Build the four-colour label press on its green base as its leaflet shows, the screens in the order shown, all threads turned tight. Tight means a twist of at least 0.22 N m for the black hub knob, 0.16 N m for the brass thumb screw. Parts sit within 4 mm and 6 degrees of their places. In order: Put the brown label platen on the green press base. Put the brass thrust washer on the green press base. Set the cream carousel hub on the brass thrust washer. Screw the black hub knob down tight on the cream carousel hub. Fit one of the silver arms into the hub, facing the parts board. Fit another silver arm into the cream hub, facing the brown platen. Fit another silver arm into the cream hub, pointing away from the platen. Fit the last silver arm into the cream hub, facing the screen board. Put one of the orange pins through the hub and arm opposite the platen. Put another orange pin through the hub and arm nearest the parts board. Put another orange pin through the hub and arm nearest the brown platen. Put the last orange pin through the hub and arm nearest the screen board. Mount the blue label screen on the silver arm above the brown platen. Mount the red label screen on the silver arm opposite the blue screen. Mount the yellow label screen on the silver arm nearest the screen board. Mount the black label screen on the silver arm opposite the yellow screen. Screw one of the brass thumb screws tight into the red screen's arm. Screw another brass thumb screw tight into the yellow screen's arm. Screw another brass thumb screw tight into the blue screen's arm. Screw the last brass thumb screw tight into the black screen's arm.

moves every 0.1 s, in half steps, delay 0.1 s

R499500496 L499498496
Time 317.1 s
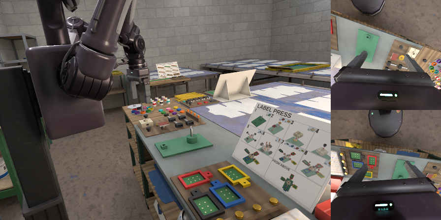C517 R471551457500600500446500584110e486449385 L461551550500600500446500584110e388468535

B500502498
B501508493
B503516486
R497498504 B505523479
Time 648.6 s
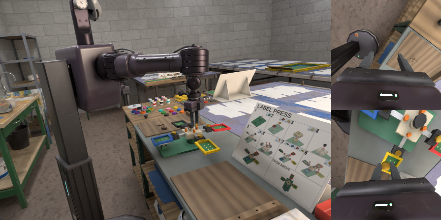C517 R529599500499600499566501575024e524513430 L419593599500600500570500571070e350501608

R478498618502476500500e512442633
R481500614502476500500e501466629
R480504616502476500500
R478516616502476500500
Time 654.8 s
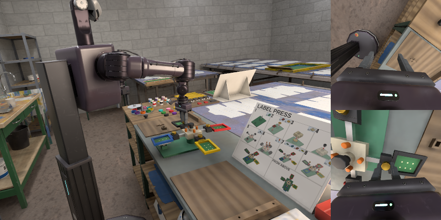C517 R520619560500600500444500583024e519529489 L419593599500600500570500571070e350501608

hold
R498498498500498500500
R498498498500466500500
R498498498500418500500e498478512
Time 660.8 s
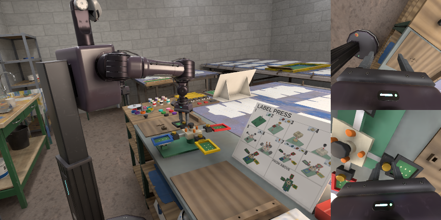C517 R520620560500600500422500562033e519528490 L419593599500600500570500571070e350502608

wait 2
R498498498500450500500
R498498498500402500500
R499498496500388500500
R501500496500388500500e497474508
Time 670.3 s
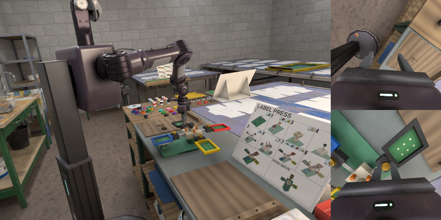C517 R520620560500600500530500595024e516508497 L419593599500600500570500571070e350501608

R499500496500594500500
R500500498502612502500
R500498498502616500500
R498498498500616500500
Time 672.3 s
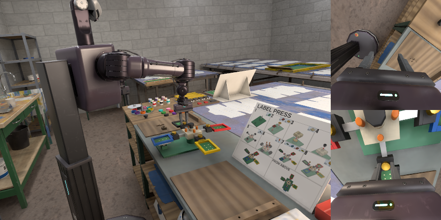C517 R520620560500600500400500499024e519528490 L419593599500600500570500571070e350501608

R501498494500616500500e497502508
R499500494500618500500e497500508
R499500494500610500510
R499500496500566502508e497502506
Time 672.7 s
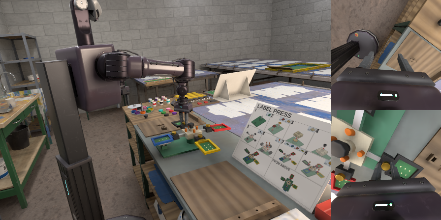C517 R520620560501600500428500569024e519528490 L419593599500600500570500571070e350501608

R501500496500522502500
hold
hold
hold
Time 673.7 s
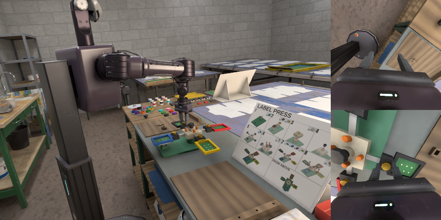C517 R520620560500600500417500556032e519526490 L419593599500600500570500571070e350502608

R499498496500388500500e497474510
R500498498502386500500
R500498498502386500500
R499500496500386500500e494474515
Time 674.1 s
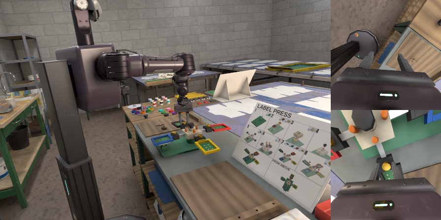C517 R520620560500600500404500473032e519521492 L419593599500600500570500571070e350501608

R498498498500386500500
R500498498500386500500
R501498496500388500500e494474517
R499498496502388500500
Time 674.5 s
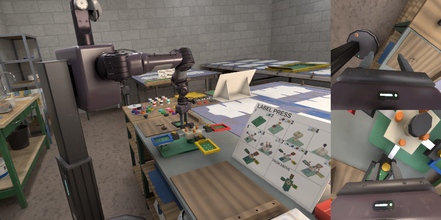C517 R520620560500600500450499414032e518516494 L419593599500600500570500571070e350501608

R501498496502386500500
R501498496500388500500
R498498498500388500500e495496509
R498498498500386500500e500510502
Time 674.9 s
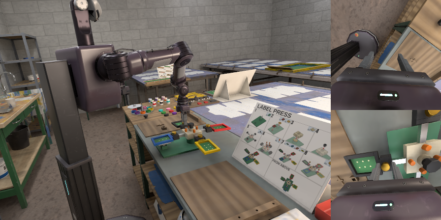C517 R520620560500600500543500410032e517510496 L419593599500600500570500571070e350501608

R501500496500386500500e499504504
R501500496502386500500e497500504
R501498496502386500500e495502505
R501498496500388500500e500504502
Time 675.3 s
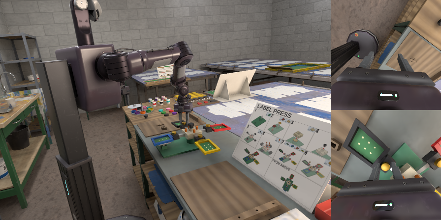C517 R520621560500600500594500465032e517510496 L419593599500600500570500571070e350501608

R500498498500388500500e497504506
R498500498500386500500e497504506
R498498498500386500500e497500506
R499498496500386500500e500502502
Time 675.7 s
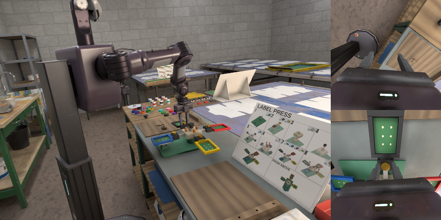C517 R520621560500600500587500549032e517510496 L419593599500600500570500571070e350501608

R501498496500394500481
R501500496500436500500
R500498498502478500500
R498498498
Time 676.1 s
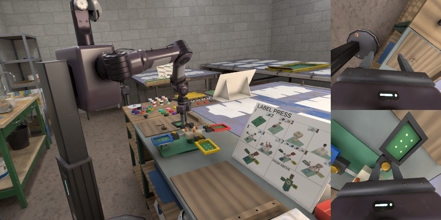C517 R520620560500600500542500591032e516509497 L419593599500600500570500571070e350501608

hold
hold
R498498498500510500500
R498498498500550500500
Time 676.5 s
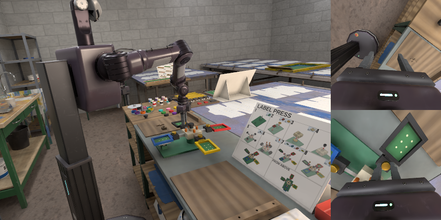C517 R520620560500600500543500590024e516508497 L419593599500600500570500571070e350501608

R498498498500592500500
R500498498500612500500
R500498498500616500500
R500498498502616500500
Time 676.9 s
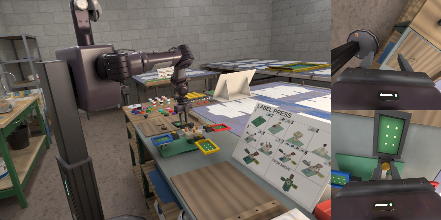C517 R520620560501600499591500542024e518513495 L419593599500600500570500571070e350501608

R498498498502614500500
R498500498500614500500
R501500496500616500500
R501500496502616500500
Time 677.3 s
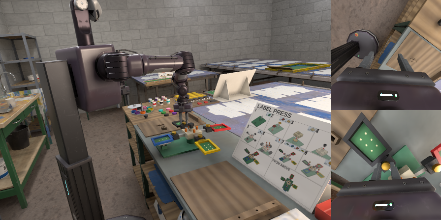C517 R520620560501600499590499456024e519520493 L419593599500600500570500571070e350501608

R499500496502616500500
R499500496500614500500
R501500496500614502500e496520499
R499500496502614500500e500504502
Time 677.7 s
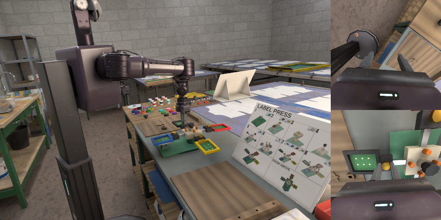C517 R520620560500600499523499403024e519527491 L419593599500600500570500571070e350501608

R499500496502616500500
R501500496502616500500e498508502
R501500496500616500500e495502505
R501500494500616500500e497500508
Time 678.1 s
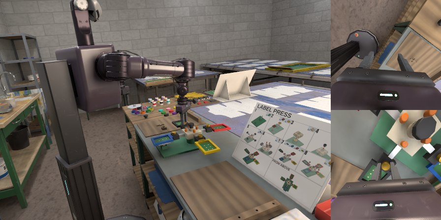C517 R520620560500600500439500421024e519528490 L419593599500600500570500571070e350501608

R501500494500616500500e497500506
R501498494500616500500e497502506
R499498494500608500500e497498508
R497500494500566502500
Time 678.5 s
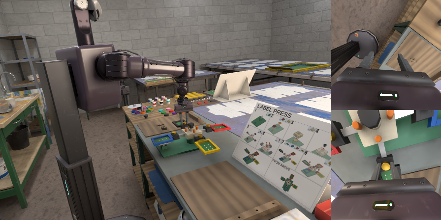C517 R520620560501600501400501496025e519528489 L419593600500600500570500571070e350501608

R497498496500524502500
R496498497
hold
hold
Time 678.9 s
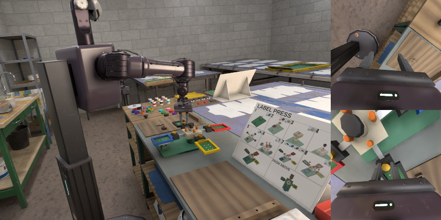C517 R520621560500600500401500516024e519528490 L419593599500600500570500571070e350501608

hold
R498498498500548500500e497502506
R498498498500590500500e497498508
R497498496500566500500
R498498498
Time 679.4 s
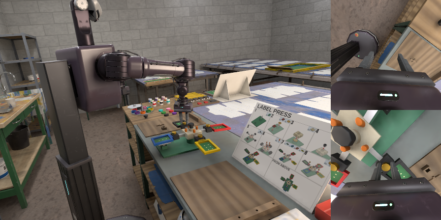C517 R520620560500600500415501552025e519528490 L419593599500600500570500571070e350501608

hold
R498498498500502502500
hold
hold
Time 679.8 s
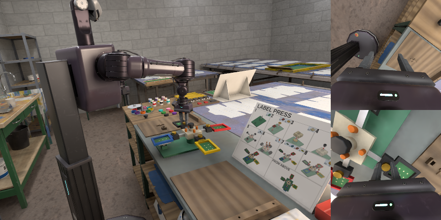C517 R520620560500600499417501555024e519528490 L419593599500600500570500571070e350501608

R498498498502548500500
R498498498502588500500
R499498496500564500500
R499498496500522500500
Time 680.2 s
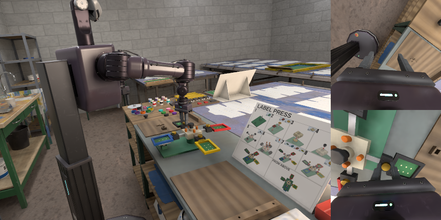C517 R520620560500600500439500579025e519530489 L419593599500600500570500571070e350501608

hold
hold
R497498496
R493498495e500496502
Re499494504
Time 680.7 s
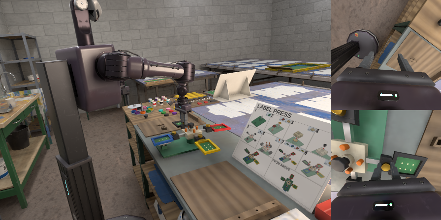C517 R520620560501600500446501584024e519530489 L419593599500600500570500571070e350501608

R495498495500502502510
R497498496500502502508
hold
hold
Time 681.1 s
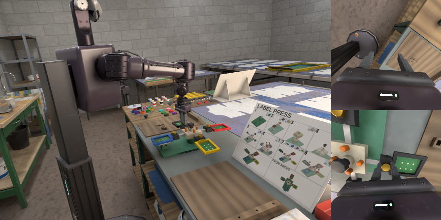C517 R519620560500600500447500585024e519530489 L419593599500600500570500571070e350502608

hold
hold
R501496496
R500484498
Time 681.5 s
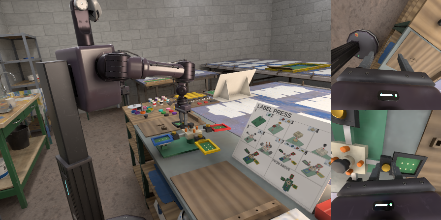C517 R519620559500600500447500585032e519530489 L419593599500600500570500571070e350502608

R499466496502496500500e506474501
R490448487502476500500e513444496
R479436473500452500500e514422486
R471444462500428500500e510412485 Le504496503
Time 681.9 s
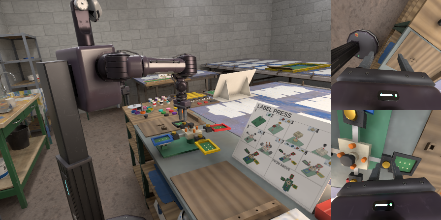C517 R517610557500600500432500573032e522519486 L419593599500600500570500571070e350502608

R464464455500412500540e507426481
R462480451498404500540
R462488451498402500540
R462496451500400502540
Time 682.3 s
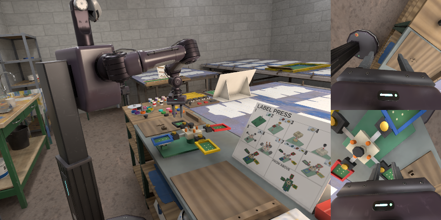C517 R510605548501600500402501520032e523508482 L419593599500600500570500571070e350502608

R462500451500400502540e505478476
R460506450500402500540e502478484
R460508452500402500540e502486486
R462514453500402500530e502490488
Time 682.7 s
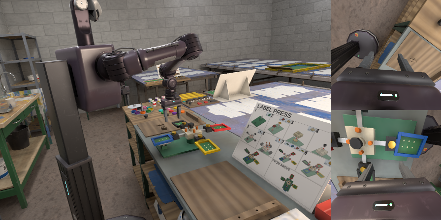C517 R501605538500600500416500446081e525503477 L419593599500600500570500571070e350501608

R462518453500402500500e499492496
R462524453500402500500e498494500
R462528454500404500500e500498500
R465530457500412500500e502512500
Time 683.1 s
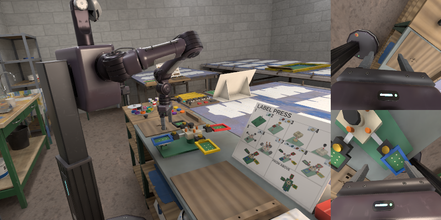C517 R493610528500600500476500403104e525501475 L419593599500600500570500571070e350502608

R469532460500422500500e507528493
R478528471500444502500
R486520482500466500500
R495508491500484500500
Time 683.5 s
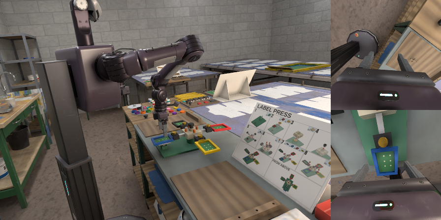C517 R487617521500600500527500404104e526505474 L419593599500600500570500571070e350502608

hold
hold
hold
R498514498e504522497
R498528498e504544499
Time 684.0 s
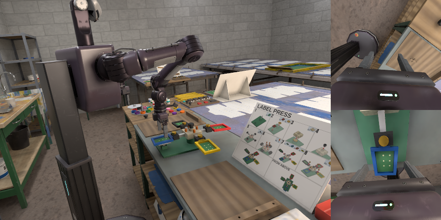C517 R486617521500600500531500405104e526505474 L419593599500600500570500571070e350502608

R500536498
R500536498
R498528498
R498518498
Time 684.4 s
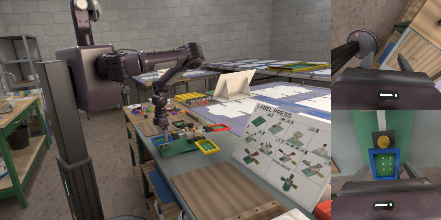C517 R486625521500600499531500405104e526513475 L419593599500600500570500571070e350502608

R500508498
R501502496
hold
R498500498502502500476
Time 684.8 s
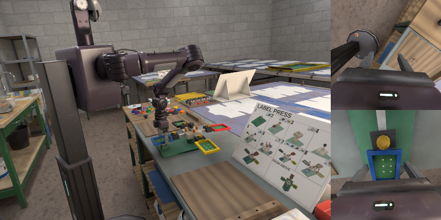C517 R486627521500600500531500405104e526515475 L419593599500600500570500571070e350502608

R500498498
R500498498500500500500
hold
hold
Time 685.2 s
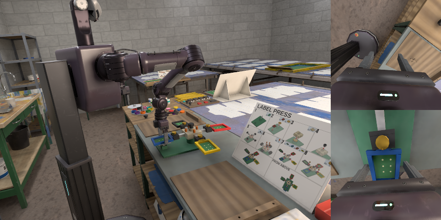C517 R486627521500600500530500405093e526515475 L419593599500600500570500571070e350502608

hold
hold
R501500496500500500494
hold
hold
R498500498500500500517
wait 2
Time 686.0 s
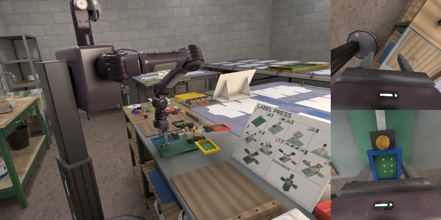C517 R486627521500600500530500405085e526515475 L419593599500600500570500571070e350502608

hold
R500498498
hold
R500496498
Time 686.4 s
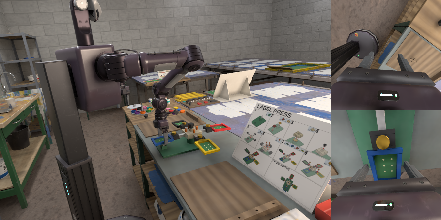C517 R486627521500600500530500405102e526515475 L419593599500600500570500571070e350502608

R500486498
R501470496
R510446487
R522426475
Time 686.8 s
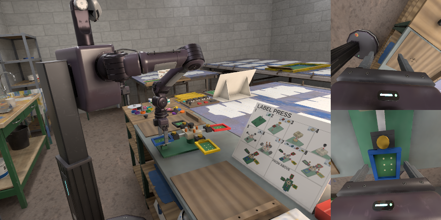C517 R487623520500600500530500405102e527511471 L419593599500600500570500571070e350502608

R540420457e504446422
R556426441
R568438430
R573448425
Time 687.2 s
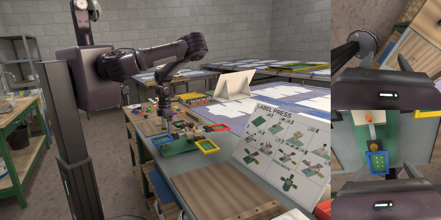C517 R495607512500600500530500405102e527502456 L419593599500600500570500571070e350502608

R575458423
R577464422
R579470420
R579474420
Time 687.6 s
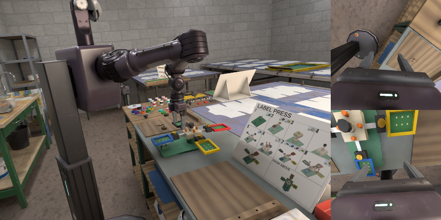C517 R512597496499600501530501405102e521503427 L419593599500600500570500571070e350502608

R573482425
R565488434
R547494452
R528496470e489500488 Le504498501
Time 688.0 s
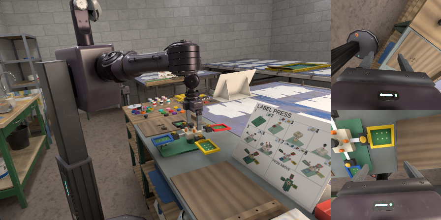C517 R529593478499600501530501405102e511512408 L419593599500600500570500571070e350501608

R514498486
hold
hold
hold
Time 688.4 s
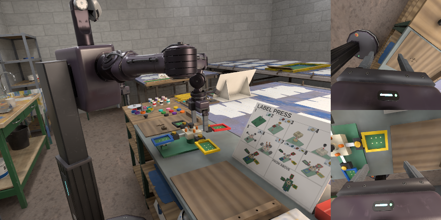C517 R532593476499600500530500405102e510512407 L419593599500600500570500571070e350501608

hold
hold
hold
R496498499
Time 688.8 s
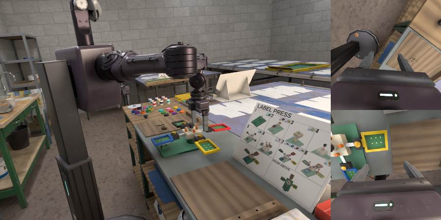C517 R532593476500600500530500405102e510512408 L419593599500600500570500571070e350501608

hold
hold
hold
hold
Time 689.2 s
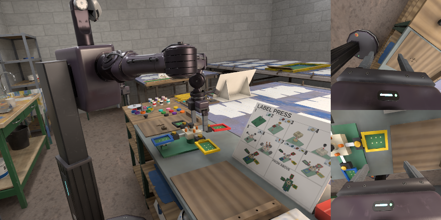C517 R532593476500600500530500405102e510512408 L419593599500600500570500571070e350501608

done
